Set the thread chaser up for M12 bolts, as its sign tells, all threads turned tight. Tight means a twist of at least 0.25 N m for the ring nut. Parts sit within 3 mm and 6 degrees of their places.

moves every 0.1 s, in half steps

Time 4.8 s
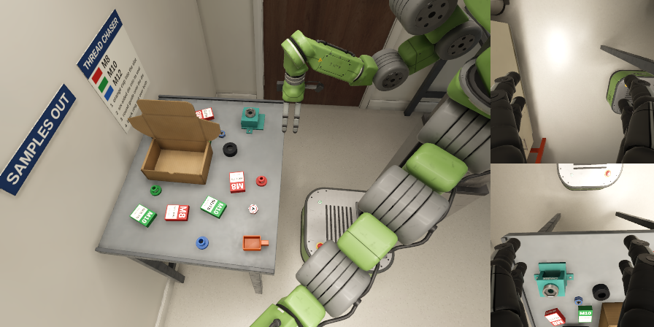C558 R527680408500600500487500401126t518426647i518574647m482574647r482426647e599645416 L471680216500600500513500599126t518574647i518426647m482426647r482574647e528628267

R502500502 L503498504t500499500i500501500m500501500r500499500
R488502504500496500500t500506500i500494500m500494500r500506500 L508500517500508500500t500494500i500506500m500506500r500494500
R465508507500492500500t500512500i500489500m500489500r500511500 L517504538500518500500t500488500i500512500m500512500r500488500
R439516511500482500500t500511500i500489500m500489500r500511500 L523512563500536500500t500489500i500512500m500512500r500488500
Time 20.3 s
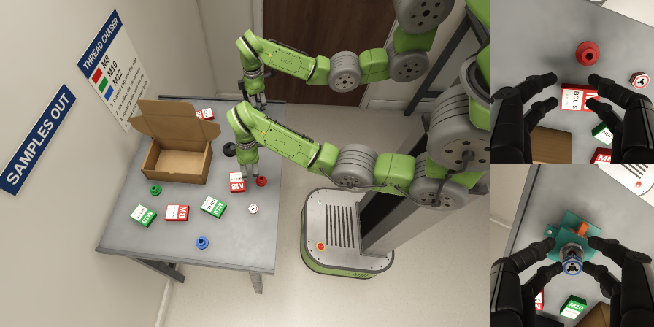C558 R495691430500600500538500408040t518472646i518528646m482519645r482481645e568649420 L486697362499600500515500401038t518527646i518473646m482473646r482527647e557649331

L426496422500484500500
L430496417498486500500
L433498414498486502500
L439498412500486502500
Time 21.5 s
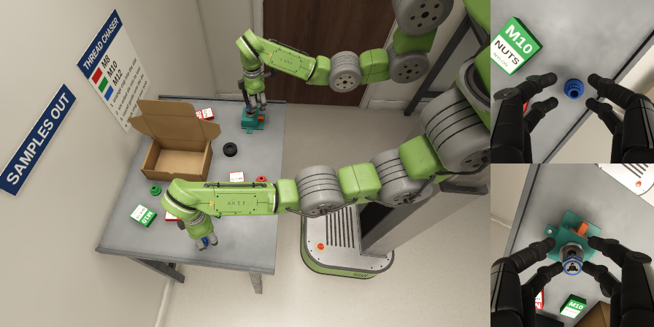C558 R495691430500600500538500408040t518472646i518528646m482519645r482481645e569649420 L455697308500600500538500407038t518527646i518473646m482473646r482527647e532642314

hold
hold
L502498502
hold
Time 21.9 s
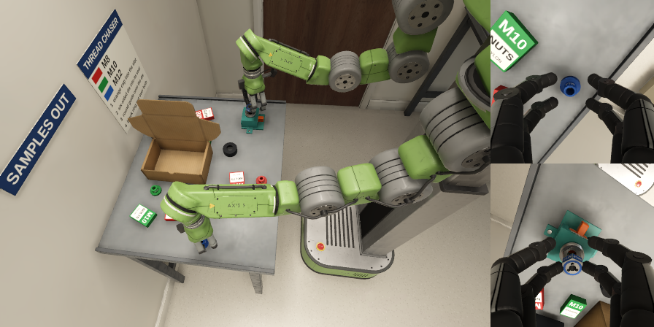C558 R495691430500600500538500408040t518472646i518528646m482519645r482481645e569649420 L455698306500600500538500408038t518527646i518473646m482473646r482527647e532642313

hold
L502498502
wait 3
R502508502
R502518502
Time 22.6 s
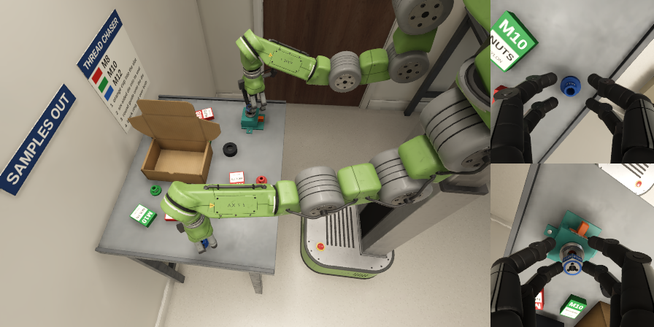C558 R495691430500600500538500408040t518472646i518528646m482519645r482481645e569649420 L455697307500600500538500408038t518527646i518473646m482473646r482527647e532642313

R502518502
R502514500
R502510500
R504506499
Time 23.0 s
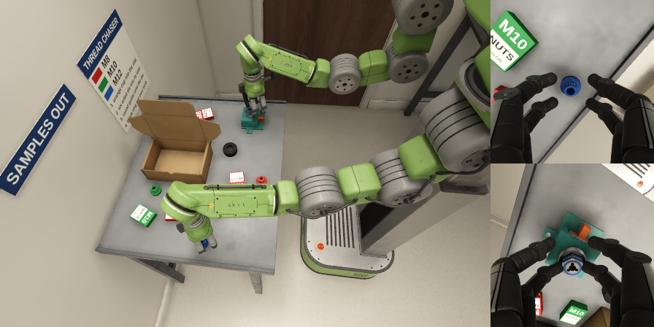C558 R495695431500600500538500408040t518472646i518528646m482519645r482481645e569651420 L455698307500600500538500408038t518527646i518473646m482473646r482527647e532642313

hold
hold
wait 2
Rm500508500r500492500
Rm500509499r500491499
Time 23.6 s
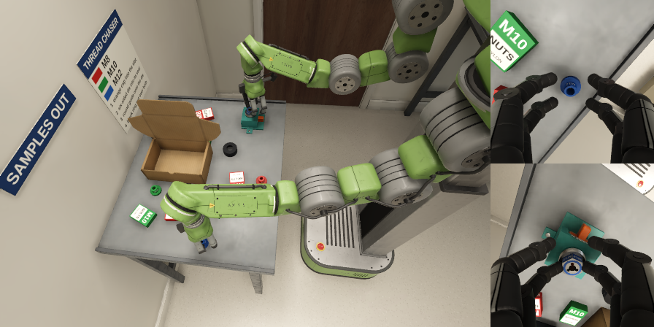C558 R495695431500600500538500408040t518472646i518528646m482520645r482480645e569652420 L455698307500600500538500408038t518527646i518473646m482473646r482527647e532642313

hold
Rm500509500r500490500
Rm500504501r500496501
Rm500502502r500499502
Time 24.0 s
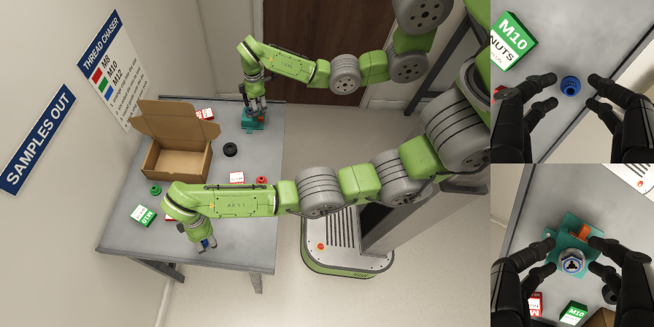C558 R495695431500600500538500408040t518472646i518528646m482531646r482469646e569651420 L455697307500600500538500408038t518527646i518473646m482473646r482527647e532642313

hold
Rm500499501
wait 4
R502500502
hold
R502498502
hold
hold
L500516502
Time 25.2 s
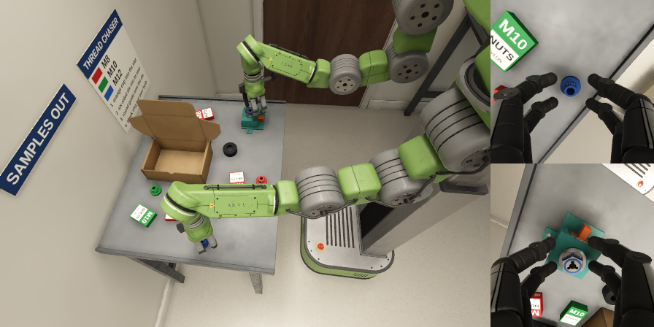C558 R495695431500600500538500408040t518472646i518528646m482530646r482470647e569651420 L455697307500600500538500408038t518527646i518473646m482473646r482527647e532642313

L498532502
L498538502
L498534500
L500528500
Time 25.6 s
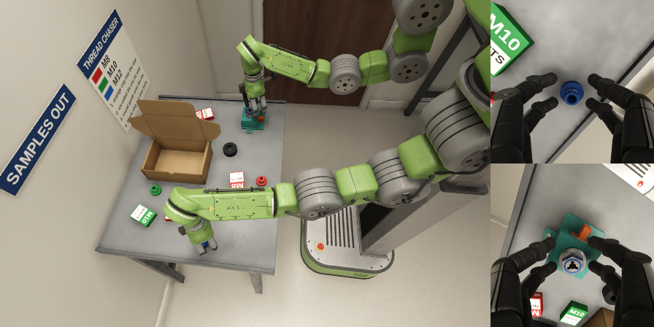C558 R495695431500600500538500408040t518472646i518528646m482530646r482470647e569652420 L454705307500600500538500408038t518527646i518473646m482473646r482527647e531645313

L502518500
L504508501
hold
hold
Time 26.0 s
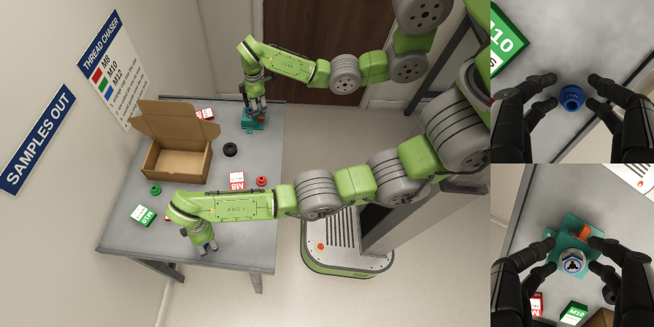C558 R495695431500600500538500408040t518472646i518528646m482530646r482470647e569652420 L454708307500600500538500408038t518527646i518473646m482473646r482527647e531646313

L502498500
Lm500509500r500491500
Lm500514497r500486497
Lm500515495r500485495
Lm500515495r500485495
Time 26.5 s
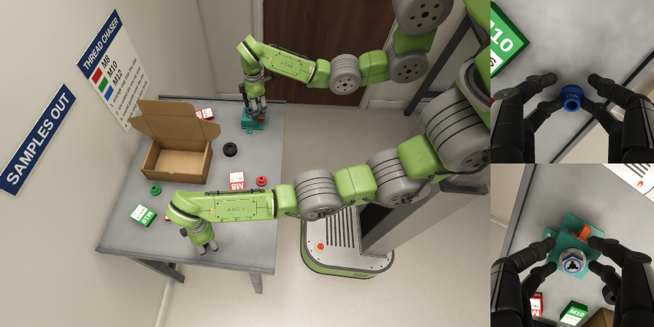C558 R495695431500600500538500408040t518472646i518528646m482530646r482470647e569651420 L454708307500600500538500408038t518527646i518473646m482482645r482518645e531646313

Lm500514494r500486494
Lm500514494r500486494
Lm500514494r500486494
hold
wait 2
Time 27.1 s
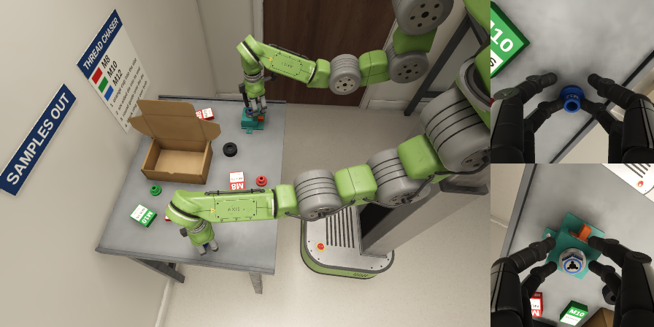C558 R495695431500600500538500408040t518472646i518528646m482530646r482470647e569651420 L454708307500600500538500408038t518527646i518473646m482483644r482517644e531646313

R505486503 L502486500
R512474510 L503474506
R529472532 L510468527
R548476556 L520468554
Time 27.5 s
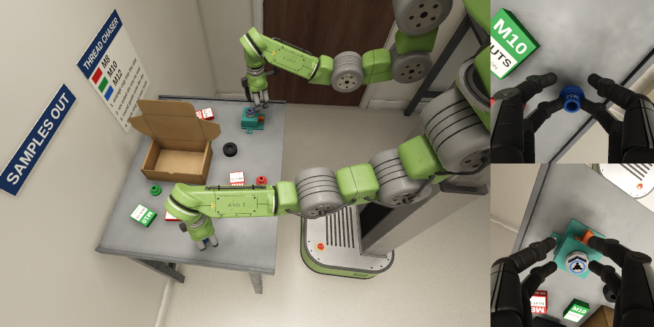C558 R497691434500600500538500408040t518472646i518528646m482530646r482470647e571650421 L454704309500600500538500408038t518527646i518473646m482483644r482517644e532645314

R561478572 L527468577
R568480579 L531470591
R568482579500502500500 L535470594
R565482578 L537472594
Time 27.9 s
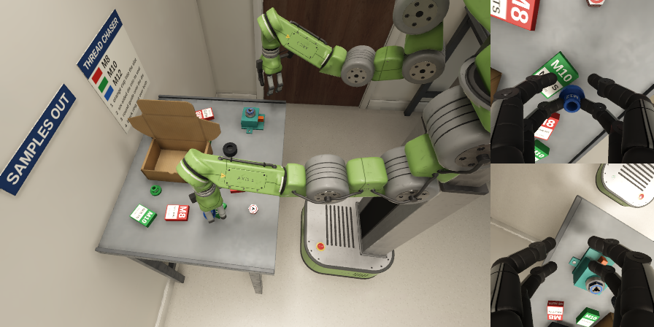C558 R512686452499600499537500407040t518472646i518528646m482530646r482470647e580647424 L462697330499600499538499408038t518527646i518473646m482483644r482517644e537644322

R566484578502502498500 L539474591e523496533
R565484578502502498500 L541474589e519500532
R566484580e516494514 L545474591e521496531
R565486578e505506509 L547476588e523488531
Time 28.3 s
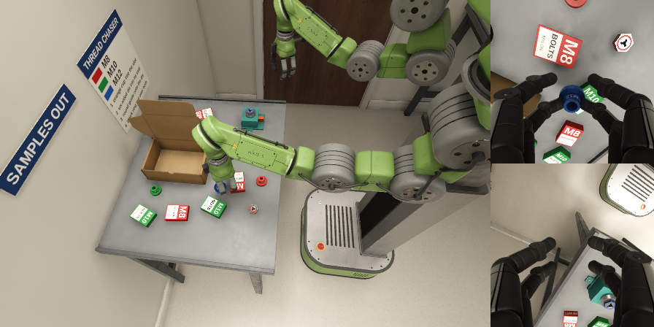C558 R524683467499600500537500407040t518472646i518528646m482530646r482470647e586644426 L469692347499600499538499408038t518527646i518473646m482483644r482517644e543643329

R563488572 L547478588
R560488564502502498500 L547478588
R549490550 L547480590
R537492535 L545482591
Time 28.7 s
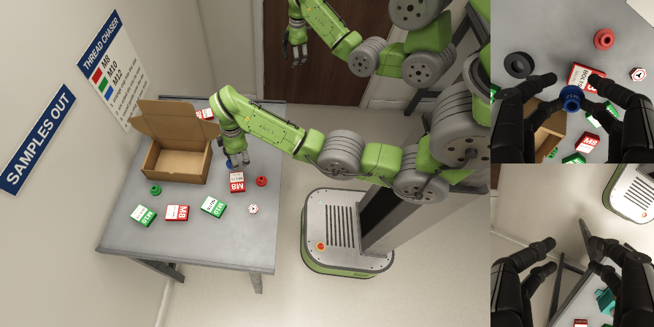C558 R538681482500600500536500407040t518472646i518528646m482530646r482470647e588643429 L480687370499600499538499408038t518527646i518473646m482483644r482517644e548640336

R518496516500500500500 L541486591
R507498503 L537488594
L535490594
L532492595
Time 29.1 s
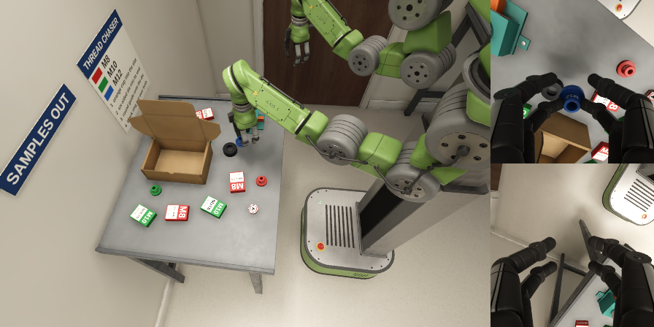C558 R539681484500600500536500407040t518472646i518528646m482530646r482470647e588643430 L488685390500600499538499408038t518527646i518473646m482483644r482517644e549636345

L528494595502500500500e491488550
L526496597
L524498598
L520498598
